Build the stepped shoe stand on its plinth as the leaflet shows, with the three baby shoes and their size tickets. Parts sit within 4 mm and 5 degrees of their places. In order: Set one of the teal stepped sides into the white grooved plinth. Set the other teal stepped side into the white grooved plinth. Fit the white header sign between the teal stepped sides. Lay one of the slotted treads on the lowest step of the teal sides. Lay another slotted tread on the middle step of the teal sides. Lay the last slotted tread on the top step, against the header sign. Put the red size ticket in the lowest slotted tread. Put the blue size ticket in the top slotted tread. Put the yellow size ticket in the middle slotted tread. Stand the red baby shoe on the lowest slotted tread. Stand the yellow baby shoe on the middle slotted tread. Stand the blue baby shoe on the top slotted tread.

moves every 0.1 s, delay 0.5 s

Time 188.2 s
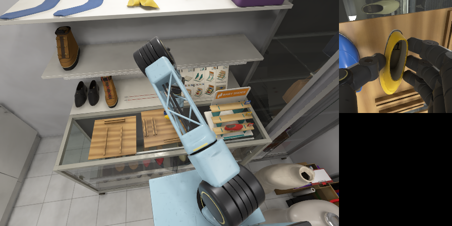C553 R515743424501597476502476403028t500473676i530524678m500524678r470524678e487585374 E488553

R534478481498528500500
R536477482498531501500e529476501
R538477484498533501500
R539478485498534501500
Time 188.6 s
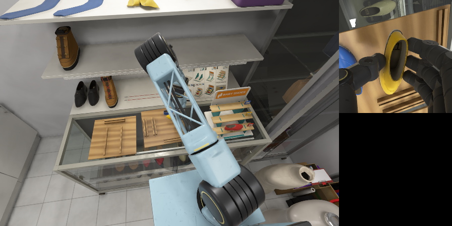C553 R519739420497597476489475404028t500473676i530524678m500524678r470524678e490580374 E488553

R537479487499534501500
R536480489499534502500
R536481489499534502500
R537482490499534502500
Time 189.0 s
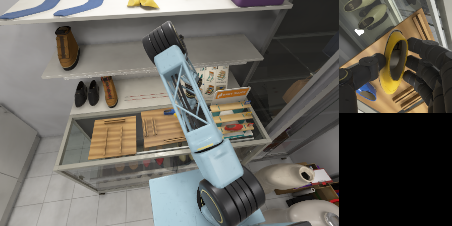C553 R533730412487597477453474415028t500473676i530524678m500524678r470524678e499570373 E488553

R536483490499534501500
R536483491499534501500
R536484491500533502500
R538484493500533502500
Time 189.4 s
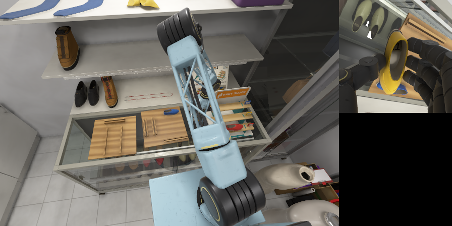C553 R548721407476596486419472449028t500473676i530524678m500524678r470524678e511562373 E488553

R539486493500534501500
R539487494500534501500
R540488496501534501500
R543490497501534501500
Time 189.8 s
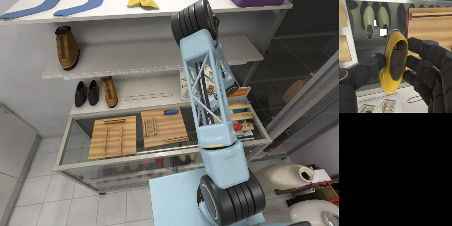C553 R563714403470595498405470495028t500473676i530524678m500524678r470524678e521555371 E488553

R544495500501533501500
R544500503501532501500
R540506506501529500500
R534512509501525500500r500495498
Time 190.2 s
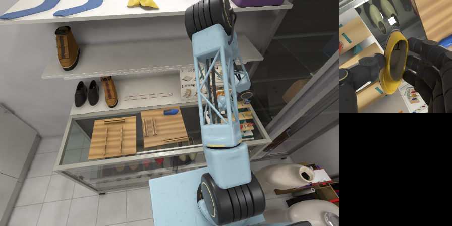C553 R579708400471595514414468541028t500473676i530524678m500524678r470524678e531550369 E488553

R526518511501521500500
R518521512501516500500
R510522511501511499500
R504521510501506499500
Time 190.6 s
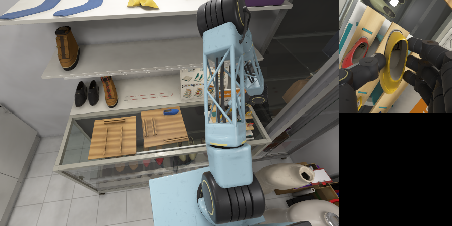C553 R597705400480594527444466576028t500473676i530524678m500524678r470524678e540550370 E488553

R500520508
R499518507e499517510
R499513505
R499506502
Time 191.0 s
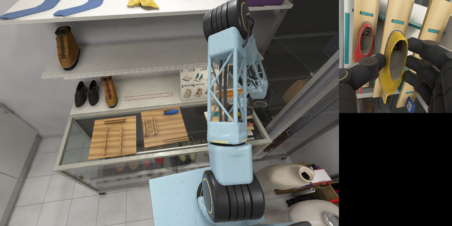C553 R609712404489594533471465589028t500473676i530524678m500524678r470524678e545557374 E488553

hold
hold
R500500500500501500500
hold
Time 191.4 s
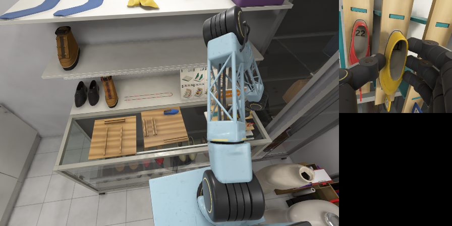C553 R610721408491594534476465590028t500473676i530524678m500524678r470524677e546564379 E488553

R501503500500500499500
R503507499500499498500
R502508499
R501507499
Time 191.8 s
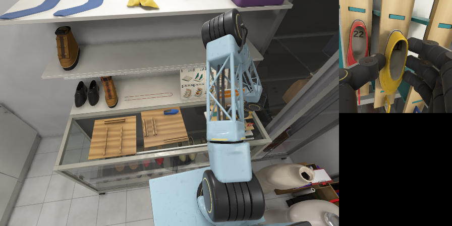C553 R610722409491594534475465590028t500473676i530524678m500524678r470524677e546566380 E488553

R500505500
R500505500
R500503500
hold
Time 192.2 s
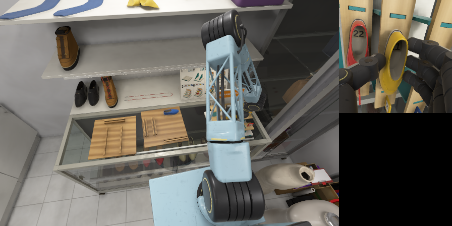C553 R611724409492594534475465590028t500473676i530524678m500524678r470524677e546567381 E488553

hold
Rt500507498i500497499m500496499r500497499
Rt500502500i500499500m500499500r500499500
R500500500t500499500i500501500m500501500r500501500
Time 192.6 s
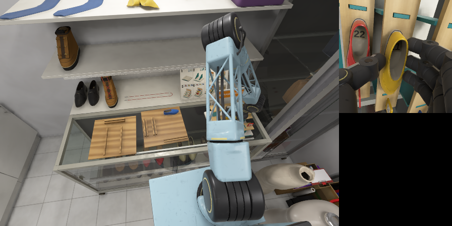C553 R611727409493594534475465590028t500473676i530524678m500524678r470524677e546569382 E488553

hold
Rt500499500i500501500m500501500r500501500
Ri500501500m500501500r500501500
R500500500501500500500t500499500i500501500m500501500r500501500
R500499499504501501500
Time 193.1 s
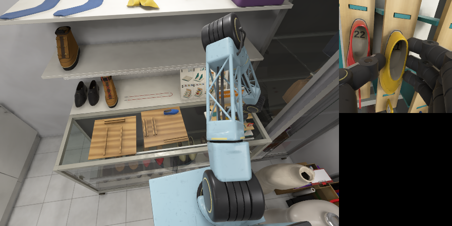C553 R611727408493594534475465590029t500472676i530524678m500525678r470524678e547569382 E488553

R501499497507502502500
R503498496510503503500
R504498496512503503500i500501500m500501500
R504498495513503503500
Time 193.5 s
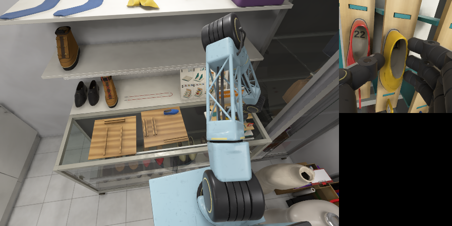C553 R611727409493594534475465590032t500471676i530526678m500526679r470526678e547569382 E488553

R503498495513503504500
R503498496513503504500r500501500
R503498496513503504500
R503498496510502503500
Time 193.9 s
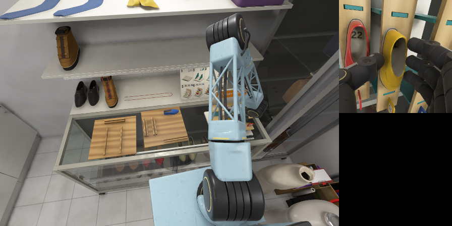C553 R612726408491589545479455587033t500470676i530526678m500527679r470526678e550569382 E488553

R502498497508502502500e513509502
hold
hold
hold
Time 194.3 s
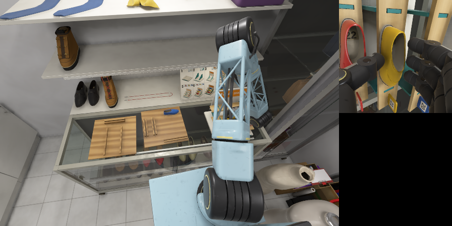C553 R613725406490579561485438577034t500470676i530527678m500528679r470527678e559572382 E488553

hold
R501500502
R502501504
R501501505
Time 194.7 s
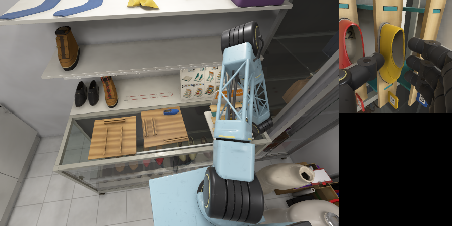C553 R613725406490573568488431572034t500470676i530527678m500528679r470527678e565575383 E488553

R499500505
R498499505
R497499505
hold
hold
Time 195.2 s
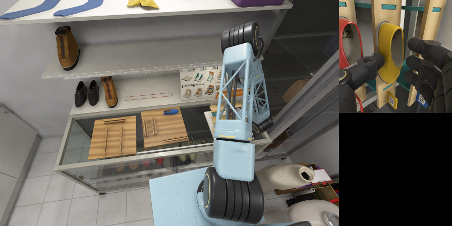C553 R614725407489573568488431572034t500470676i530527678m500528679r470527678e565575383 E488553

hold
R501493493
R500485486i500501499m500501499r500501500
R488480481499500500500t500496499i500505499m500504499r500505500
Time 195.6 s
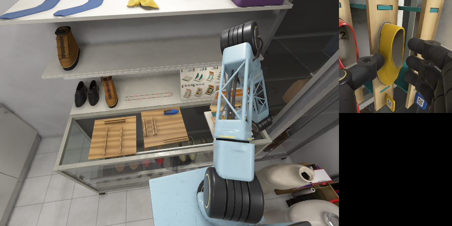C553 R613725409489573568488431572034t500470676i530527678m500528679r470527678e564575383 E488553

R472481481498499500500t500493500i500508500m500507500r500507500e479476491
R456487489496499500500m500506500e464478493
R448494498495498499500t500496500e455480493
R445498505494498499500e451482492
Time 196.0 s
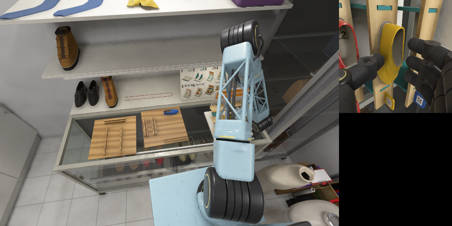C553 R613723407490573568488431572034t500470676i530527678m500528679r470527678e564574382 E488553

R444501508493498499500
R445502512493498499500
R445504514493498499500
R446505516493498499500
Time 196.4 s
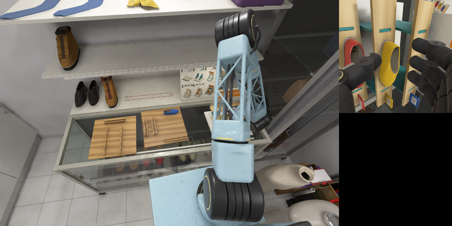C553 R600716401489575565488434574045t500465676i530534678m500533678r470533678e556565379 E488553

R447505517493498498500e458490485
R447506518492498498500e461491485
R447507518492498498500e468492486
R449507520493498498500e475493488
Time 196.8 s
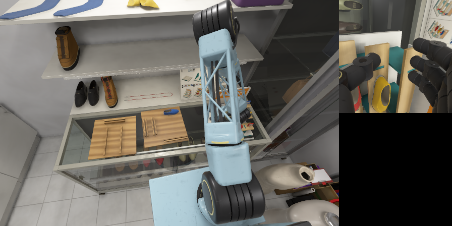C553 R578717405489581557484441580047t500464676i530535678m500534678r470534678e536558375 E488553

R449507521493498498500e482495491
R449508522492498499500e489497494
R450509524493498499500e497499498
R452511525493498498500e508502504
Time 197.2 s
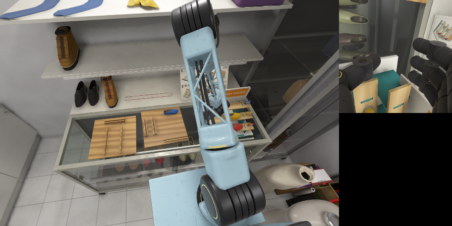C553 R555720412489587548481451585047t500464676i530535678m500534678r470534678e519553369 E488553

R454511525493498498500
R463509521495499499500
R473507517497499500500
R477507515497499500500
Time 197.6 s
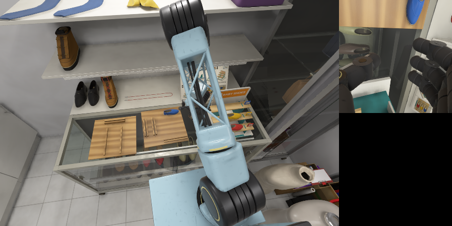C553 R534723421490592538477461589047t500464676i530535678m500534678r470534678e511551366 E488553

R477507517497499500500
R474510522497499500500e542521520
R471512524497499500500e532528520
R475510521497499500500
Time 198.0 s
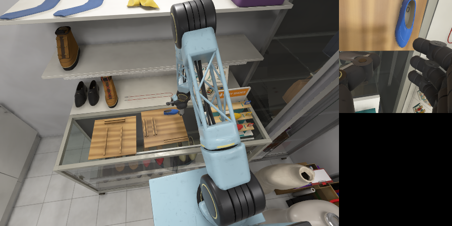C553 R516728431492595530475469592047t500464676i530535678m500534678r470534678e517553368 E488553

R484507515
R494503507
hold
hold
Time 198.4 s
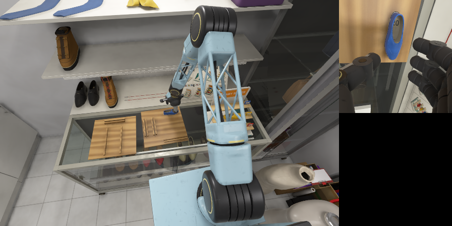C553 R505732439493597525473474593047t500464676i530535678m500534678r470534678e534559376 E488553

R500500500
hold
hold
R500505500500499500500
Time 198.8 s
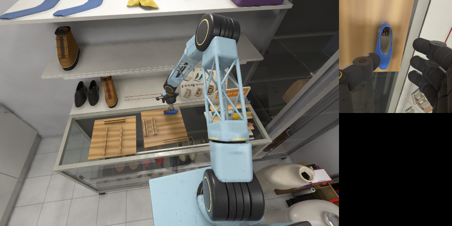C553 R500734444493597523473476593047t500464676i530535678m500534678r470534678e540567381 E488553

R500513499
R501523499500498500500
R500530499500497500500
R500530498
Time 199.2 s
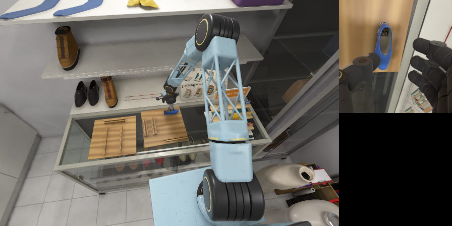C553 R500734444493597523473476593047t500464676i530535678m500534678r470534678e540567381 E488553

R501523498500498500500
R500517499
R501515499
R500514500
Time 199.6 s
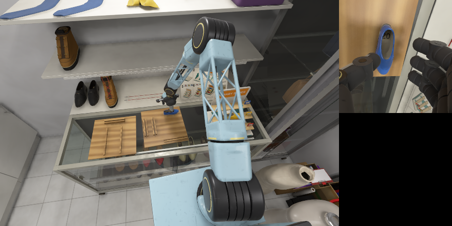C553 R500741444492597523470476592047t500464676i530535678m500534678r470534678e538570382 E488553

R500513500
R500509500
R500504500
hold
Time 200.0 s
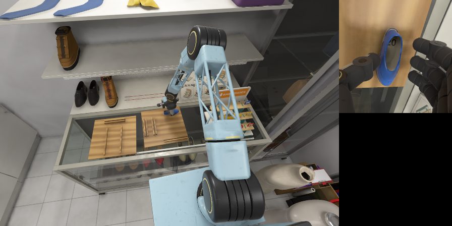C553 R500751443492597522468476592047t500464676i530535678m500534678r470534678e534578386 E488553

hold
Rt500501500
Rt500504500i500496500m500496500r500496500
Rt500508500i500493500m500493500r500493500
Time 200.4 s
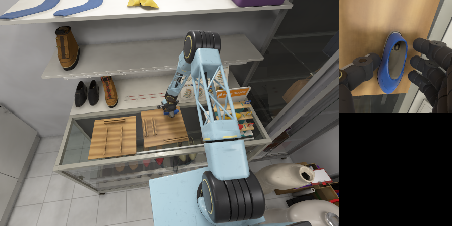C553 R500755443492597522468476592047t500464676i530535678m500534678r470534678e531582387 E488553

Rt500510500i500490500m500490500r500490500
Rt500512500i500488500m500489500r500489500
Rt500501500i500499500m500499500r500499500
Rt500503498i500500499m500499499r500500499
Rt500507497i500499499m500498499r500499499
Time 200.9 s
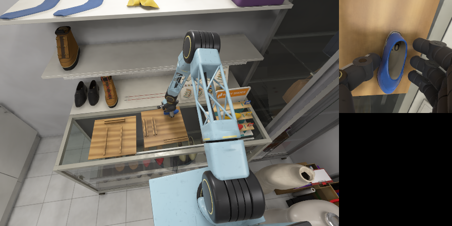C553 R500755443492597523468476592046t500464676i530534678m500534678r470534678e530582387 E488553

Rt500510497i500496499m500496499r500497499
Rt500508498i500496499m500495499
Rt500508498i500495499m500493499r500495499
R500496500m500493498
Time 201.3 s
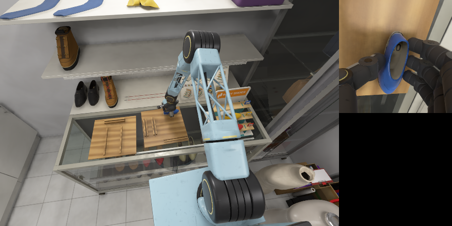C553 R500755443492597523468476592030t500472677i530525679m500526679r470524678e530582387 E488553

R500490500t500508498r500495499
R500483500i500496499e510489497
R501478500e513484495
R501478500e514484495
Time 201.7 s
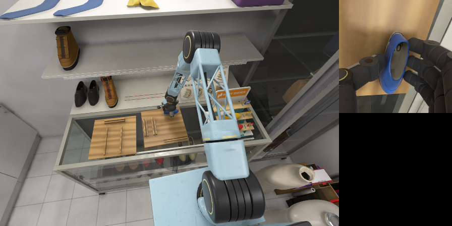C553 R500755443492597523468476592029t500474675i530525678m500526678r470525678e530582387 E488553

R500480500e513486495
R499486499e510491497
Re505496498
hold
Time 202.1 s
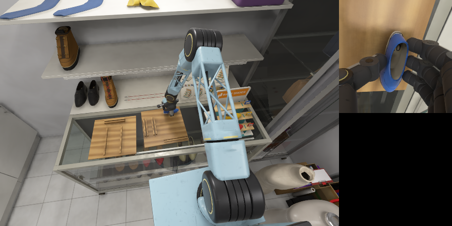C553 R500752443492597523468476592027t500475675i530524678m500525678r470523677e532579386 E488553

hold
R501499499
R506493495
R512486490501500499500
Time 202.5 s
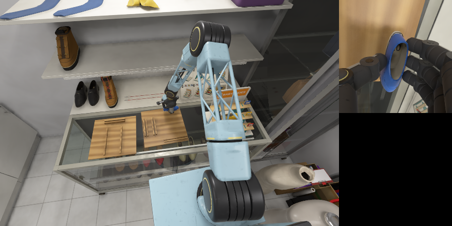C553 R500744443492597523468476592027t500475675i530523677m500525678r470523677e537573384 E488553

R520478484
R526472479501501500500
R536470478501501500500
R540470478501501499500
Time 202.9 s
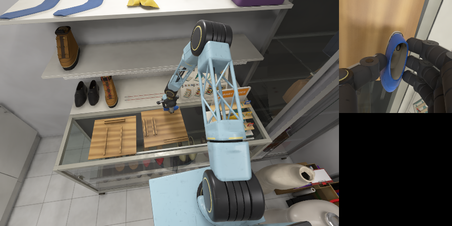C553 R500743443492597523468476592027t500475675i530523677m500525678r470523677e537573383 E488553

R542472480501501499500
R543473481501501499500
R546474483501501499500
R547475484501501499500
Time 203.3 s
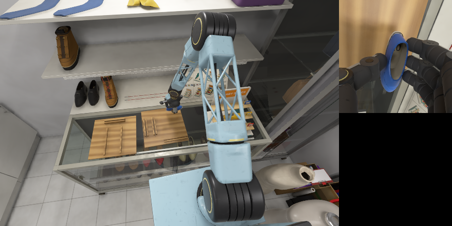C553 R508735437492597524469475591027t500475675i530523677m500525678r470523677e537562378 E488553

R548477485501501500500e529478481
R548478486501501500500e531480481
R552479486502501499500e539481478
R553480487502501499500e544484477
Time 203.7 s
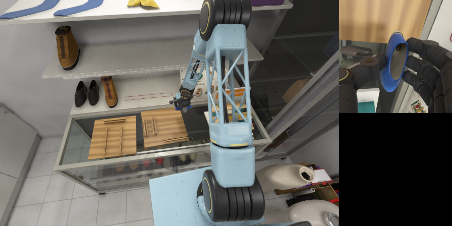C553 R525723429493596527470473591027t500475675i530523677m500525678r470523677e540548368 E488553

R551482489502501499500e545486477
R546483492e539488479
R540488493501501500500e518492486
R548486495501501499500e505490487
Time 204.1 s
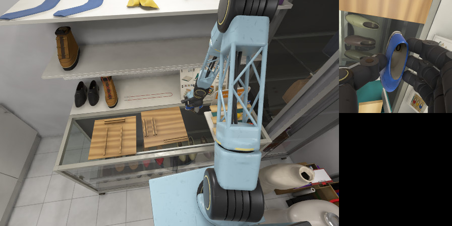C553 R544713422494596529470471591027t500475675i530523677m500525678r470523677e550539360 E488553

R554485494501501499500e503492489
R554488496502501499500e505496493
R554492500e511501497
R552498506501501499500e515507504
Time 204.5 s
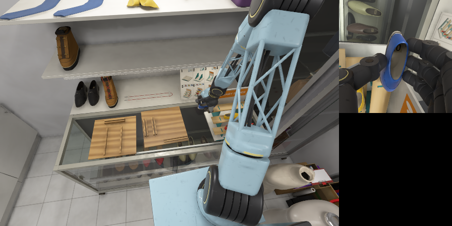C553 R562706418495595531471468590027t500475675i530523677m500525678r470523677e565533352 E488553

R548504510501501499500e517512509
R539510513
R527513513
R515516512
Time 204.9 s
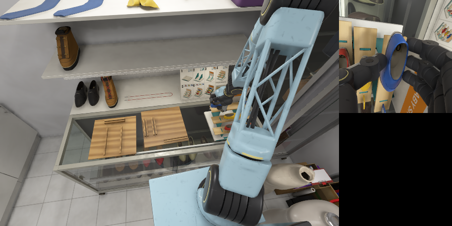C553 R584700416496594534472467590027t500475675i530523677m500525678r470523677e568530347 E488553

R507517509501501500500
R502517507
R500513506
R498507503
